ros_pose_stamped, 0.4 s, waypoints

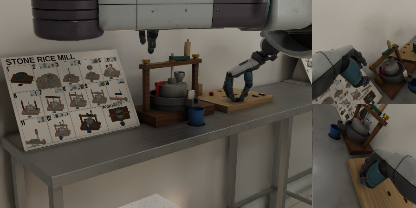R 649 -289 51, 4 3 -100, 71 71 5, 13, tips 21 40 153, 34 72 155, 9 74 154. L 634 190 305, 35 -24 -91, -84 36 -41, 40, tips 22 -28 153, 34 -89 155, 9 -88 154. Base. Camera -373 957 419, 76 -60 -25, -62 -78 0
right_pose: {position: {x: 0.6494, y: -0.2886, z: 0.0513}, orientation: {x: 0.382, y: 0.924, z: 0.020, w: 0.011}}
right_gripper: {position: 0.0127}
right_thumb: {thumb_x: 0.0213, thumb_y: 0.0400, thumb_z: 0.1528}
right_index: {index_x: 0.0342, index_y: 0.0722, index_z: 0.1546}
right_middle: {middle_x: 0.0090, middle_y: 0.0739, middle_z: 0.1541}
left_pose: {position: {x: 0.6339, y: 0.1897, z: 0.3047}, orientation: {x: -0.531, y: 0.819, z: -0.200, w: 0.081}}
left_gripper: {position: 0.0404}
left_thumb: {thumb_x: 0.0215, thumb_y: -0.0276, thumb_z: 0.1529}
left_index: {index_x: 0.0337, index_y: -0.0886, index_z: 0.1547}
left_middle: {middle_x: 0.0092, middle_y: -0.0883, middle_z: 0.1543}
base: {forward: 0.0000, left: 0.0000, turn_left: 0.000}

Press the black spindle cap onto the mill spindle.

right_pose: {position: {x: 0.6488, y: -0.2830, z: 0.0724}, orientation: {x: 0.386, y: 0.922, z: 0.020, w: 0.012}}
right_gripper: {position: 0.0003}
right_thumb: {thumb_x: 0.0242, thumb_y: 0.0646, thumb_z: 0.1441}
right_index: {index_x: 0.0316, index_y: 0.0598, index_z: 0.1498}
right_middle: {middle_x: 0.0084, middle_y: 0.0620, middle_z: 0.1493}
left_pose: {position: {x: 0.6337, y: 0.1896, z: 0.3049}, orientation: {x: -0.531, y: 0.819, z: -0.200, w: 0.081}}
left_gripper: {position: 0.0403}
left_thumb: {thumb_x: 0.0217, thumb_y: -0.0277, thumb_z: 0.1529}
left_index: {index_x: 0.0343, index_y: -0.0894, index_z: 0.1547}
left_middle: {middle_x: 0.0092, middle_y: -0.0876, middle_z: 0.1543}
base: {forward: -0.0001, left: -0.0001, turn_left: 0.000}
